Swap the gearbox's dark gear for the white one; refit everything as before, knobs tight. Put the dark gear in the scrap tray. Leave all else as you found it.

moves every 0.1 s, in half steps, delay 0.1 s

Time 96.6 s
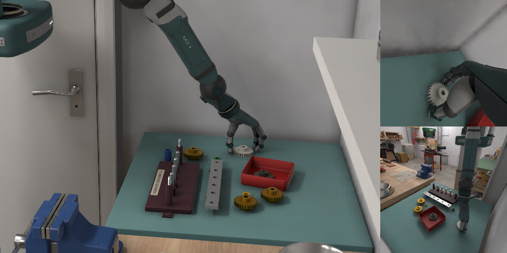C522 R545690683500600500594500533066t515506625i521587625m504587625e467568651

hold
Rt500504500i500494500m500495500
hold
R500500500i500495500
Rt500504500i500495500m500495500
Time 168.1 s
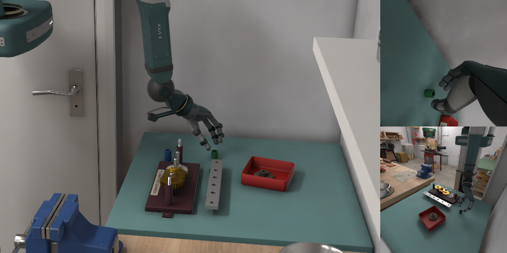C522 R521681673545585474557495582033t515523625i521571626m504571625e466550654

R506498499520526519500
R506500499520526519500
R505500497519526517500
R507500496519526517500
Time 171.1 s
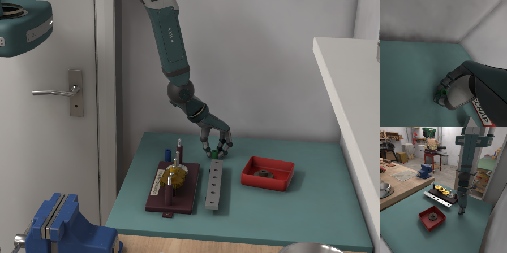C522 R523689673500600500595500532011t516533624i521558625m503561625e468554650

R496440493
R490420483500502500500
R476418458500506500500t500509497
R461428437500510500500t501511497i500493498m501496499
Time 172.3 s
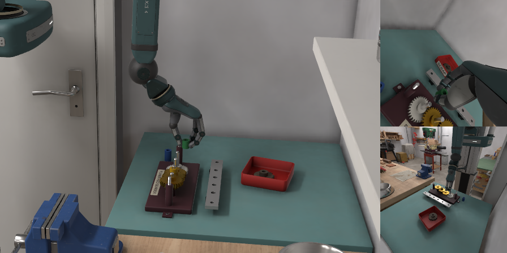C522 R500666636501600501600499508011t516534624i521557625m504561625e468526629

R479502464
R494500485500504500500
R500500496
hold
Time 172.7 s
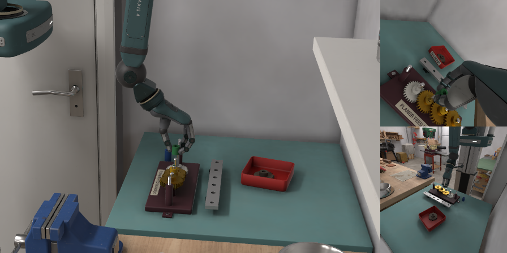C522 R495666628501600500600499501011t516534624i521557625m504561625e468526624

hold
hold
R501508502
R500516504500498500500
R500518504
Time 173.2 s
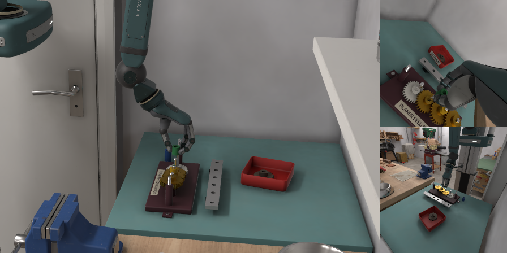C522 R495667628501600500600499501011t516534624i521557625m504561625e468526623

R499516503
R498512501
R499510498
R499508498
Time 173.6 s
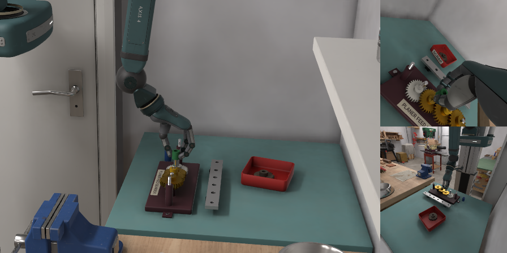C522 R495670628501600500600499502011t516534624i521557625m504561625e469530624

R500504500
hold
hold
R500514500
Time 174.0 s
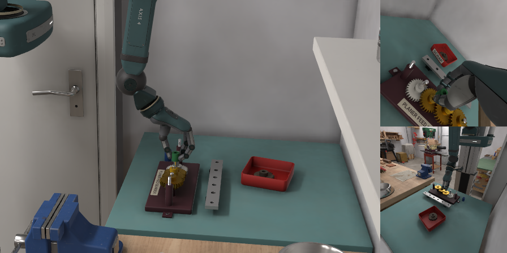C522 R495671628501600500600499502011t516534624i521557625m504561625e470531624

R500528500
R500530500
R500524500
hold
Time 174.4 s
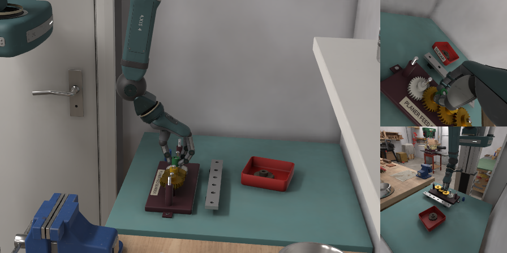C522 R495676628500600500600500502011t516534624i521557625m504561625e471535624

R500504500
hold
hold
Rt501509498i499494498m501496499
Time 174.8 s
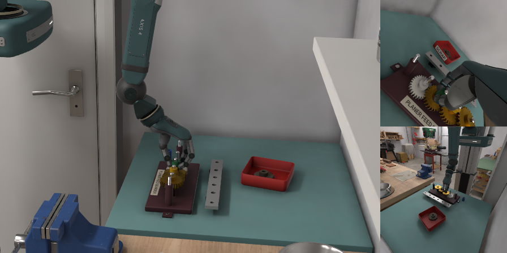C522 R495677628501600500600499502011t516534624i521557625m504561625e471537624

Rt500503499i500498499m500499499
Rt500499500i500501500m500501500
Rt500497500i500503500m500503500
Rt500495500i500505500m500505500
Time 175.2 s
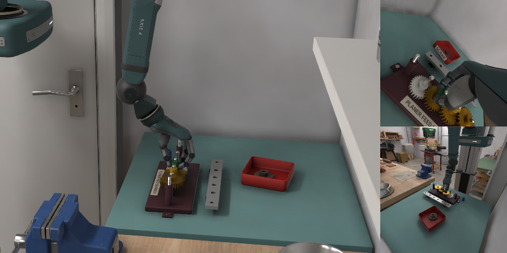C522 R495677628501600500600499502013t515532624i521558625m504562625e471537624

Rt500490500i500512500m500509500
Rt500493500i500510500m500506500
Ri500506500
Rm500501500
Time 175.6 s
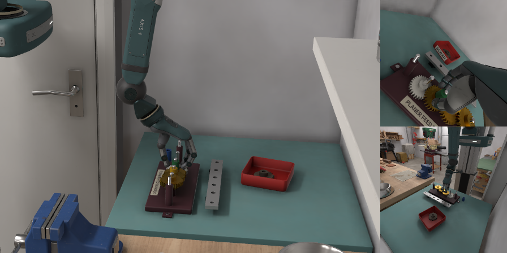C522 R495677628501600500600499502030t515524624i521569625m504570625e471537624

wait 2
R500498500
R500494500
R500470500
R499446505500498500500
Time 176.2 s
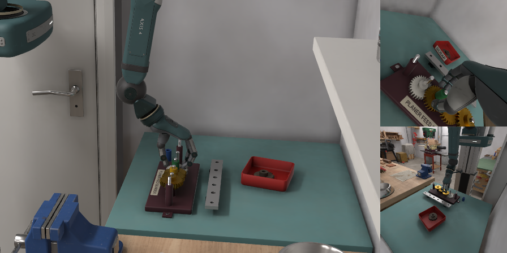C522 R495677628501600500600499502032t515523624i521570625m504570625e471536624

R492434530500492500500
R488440560500484500500
R485460587500476500500
R483482602499472503500
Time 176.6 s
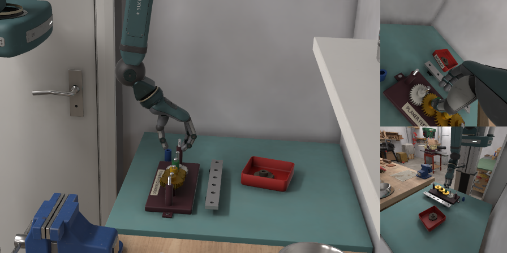C522 R494665634501600500600499508032t515523624i521570625m504571625e467524628

R481502608501472502500
R483518607500472500500
R484546592500476500500
R488566576500482500500
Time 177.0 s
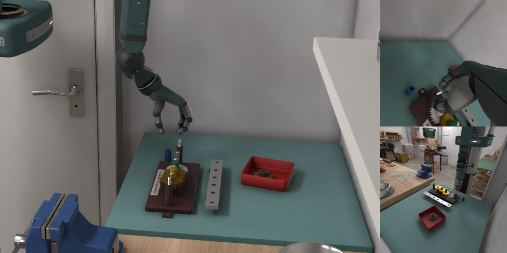C522 R491664655500600500596500528032t515523624i521570625m504571625e464523644

R490572547502490499500
R495562524502496499500
R498536508
R499512503
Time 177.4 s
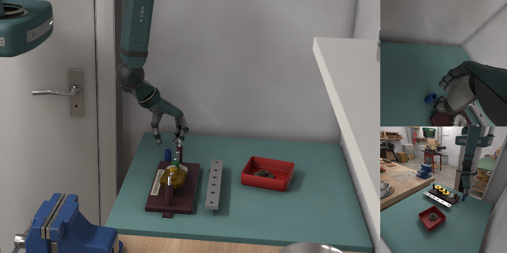C522 R489678666500600500593500536032t515523624i521570625m504571625e465537653

R498500501500500500500
hold
R500502500t500505500i500495500m500495500
R501514497
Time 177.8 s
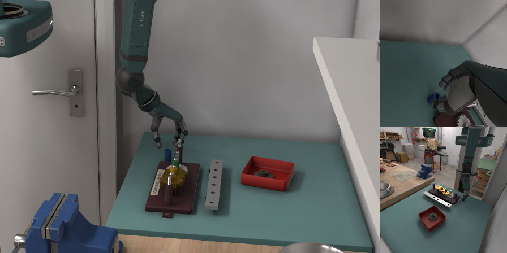C522 R489680666500600500593500536032t515523624i521570625m504570625e466539653

R501528497i500495500m500495500
R501534497t500504500i500495500m500495500
R501530497i500495500m500495500
R501516497t500504500i500495500m500495500
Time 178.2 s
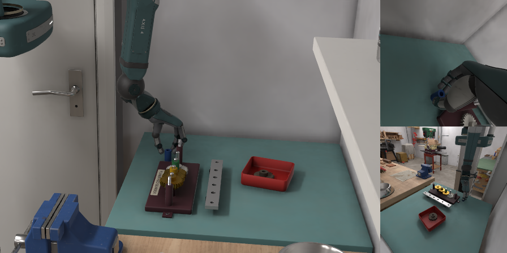C522 R489685666500600500593500536019t515529624i521563625m504563625e466544653

Rt500504500i500495500m500495500
R499500498t500504500i500495500m500495500
Rt500502499i500498499m500499499
Rt500507498i499496498m500499499
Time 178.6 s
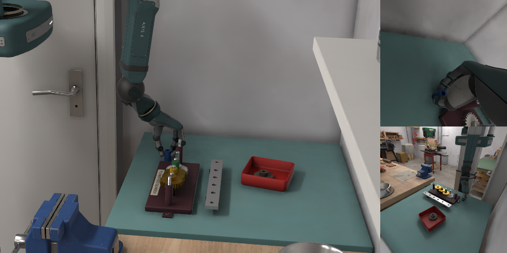C522 R489686666500600500593500536013t515530625i521559626m504559626e467546653

Rt501513496i499494497m500498498
Rt501513496i499493497m501496498
R500498500t501513496i500492497m501495498
R500484500i500492498
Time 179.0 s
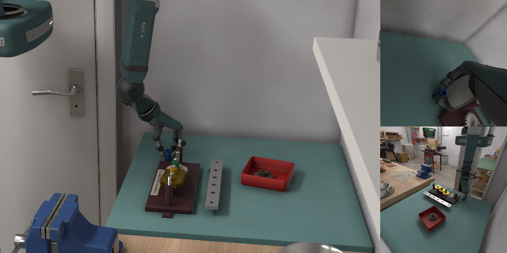C522 R489686666500600500593500536011t515532624i521558625m504559625e467546653

R500466500
R501436495500502500500
R504414486500504500500
R510408464500510500500
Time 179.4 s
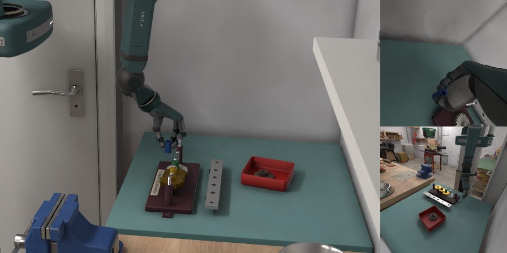C522 R489677665500600500594499535011t515533624i521558625m504560625e466539652

R515418438500516500500
R524448413500524500500
R527478399500528500500
R525500407498524501500
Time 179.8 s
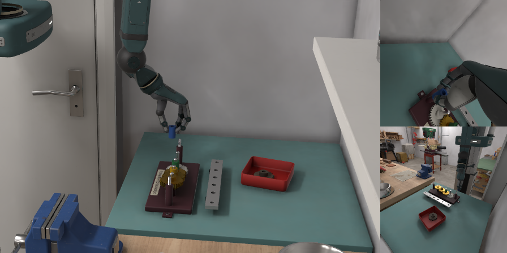C522 R493663651501600501597499522011t515533624i521558625m504560625e464522642

R520508426498518501500
R512508456500510500500
R503504482500504500500
hold
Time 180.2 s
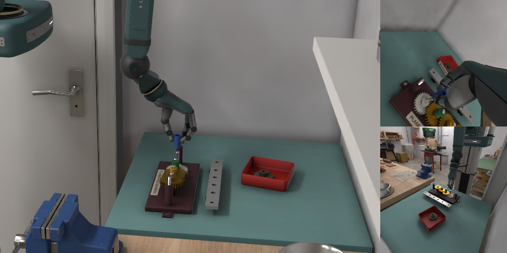C522 R496664639500600500599500511011t515533624i521558625m504560625e466523632

Rt502512497
hold
hold
R500508500
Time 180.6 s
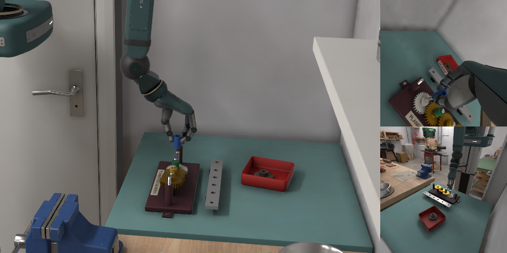C522 R496664638500600500599500511011t515532624i521558625m504559625e466523631

R501516502
R503518501
R503516501
R500514500
